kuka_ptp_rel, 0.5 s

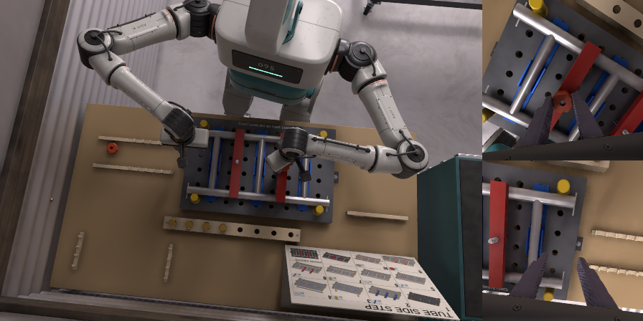R joints 114 41 -101 111 -71 88 57, 404 -156 949, 0 0 -100, 21 -98 0, 55. L joints 95 40 -81 122 100 -98 -47, 355 134 926, 0 0 -100, 77 -64 0, 35. Torso joints 290. Base. Camera 659 95 2110, -23 -8 -97, -30 95 -1

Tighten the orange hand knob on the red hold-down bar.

R: PTP_REL {A1 -0.19, A2 0.01, A3 -0.14, A4 0.10, A5 -0.23, A6 -0.22, A7 0.05}
L: PTP_REL {A1 -2.25, A2 -0.22, A3 2.01, A4 0.14, A5 -1.18, A6 -1.36, A7 -60.36}
L: GRIP(0.0)
SET_torso({t1 2.0})
